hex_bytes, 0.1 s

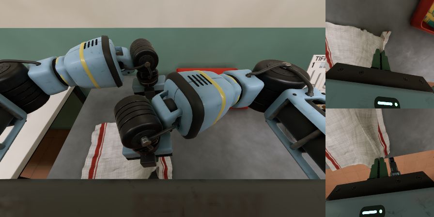R -27 394 118, 8 100 0, 99 -8 7, 3. L -38 392 333, 7 100 1, 100 -7 6, 2. Base. Head 0 52. Camera 561, 0 79 62, 100 0 0

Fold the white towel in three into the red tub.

8198207B37C681D7C9F3081C7F77B17E78007C7FFF800800800800800
